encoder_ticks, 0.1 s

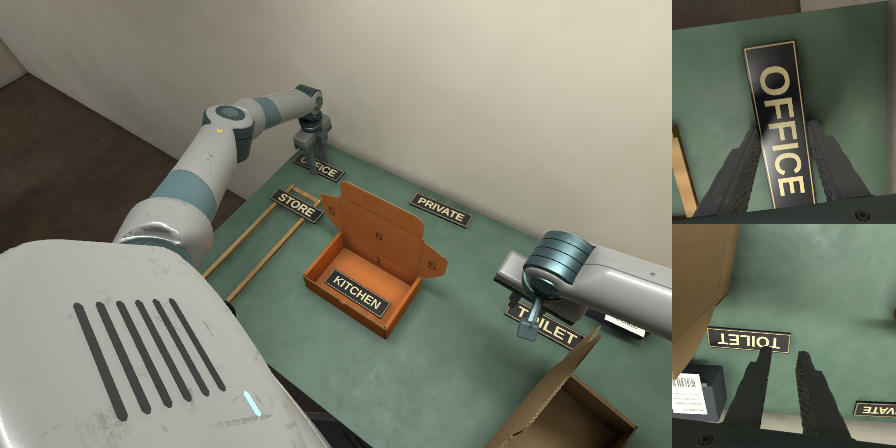R joints 103 23 -115 118 76 -66 89, 558 -59 223, 23 4 -97, -15 99 0, 26. L joints 67 51 -95 36 100 -65 -93, 628 678 14, 0 1 -100, 97 24 0, 49. Torso joints 815. Base. Camera 143 -93 946, 32 48 -81, 75 -66 -9
3216,2314,741,3389,2915,1297,3061,26,2811,2632,967,2457,3188,1311,989,49,815,0,0,2048

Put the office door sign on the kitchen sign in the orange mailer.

3216,2314,741,3390,2914,1296,3063,26,2846,2714,952,2624,3147,1306,1082,39,815,0,0,2048
